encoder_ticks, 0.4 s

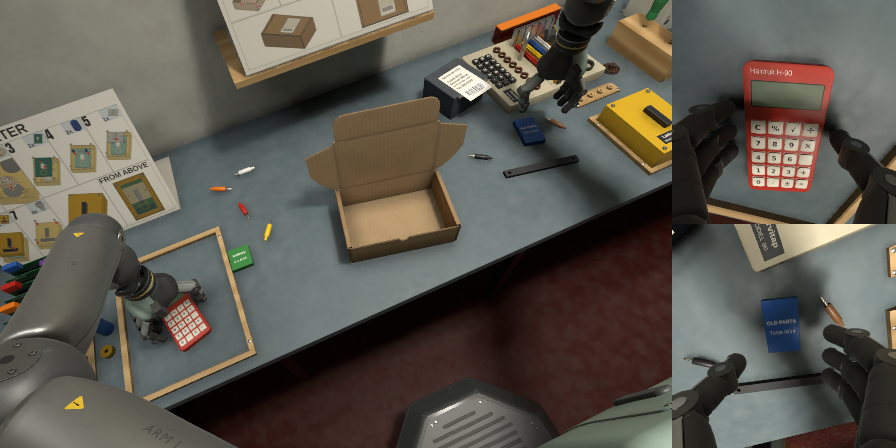R joints 98 32 -128 53 -65 24 -140, 662 -394 101, 0 -1 -100, -27 -96 1, 70, tips 0 -45 145, 23 43 147, 0 43 147, -23 43 147. L joints 91 51 -127 60 -58 17 -149, 566 528 19, -1 0 -100, 30 -95 -1, 86, tips 0 53 145, 23 -52 147, 0 -51 147, -23 -51 147. Torso joints 761. Base. Camera 179 243 763, 51 -11 -85, -38 -92 -11
3162,2412,590,2656,1306,2326,459,70,0,-45,145,23,43,147,0,43,147,-23,43,147,3082,2626,607,2732,1383,2246,356,86,0,53,145,23,-52,147,0,-51,147,-23,-51,147,761,0,0,2048

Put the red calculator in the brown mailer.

3162,2412,590,2656,1306,2326,459,71,0,-45,145,23,43,147,0,44,147,-23,43,147,3082,2626,607,2732,1383,2245,356,78,0,50,145,23,-47,147,0,-46,147,-23,-44,147,761,0,0,2048
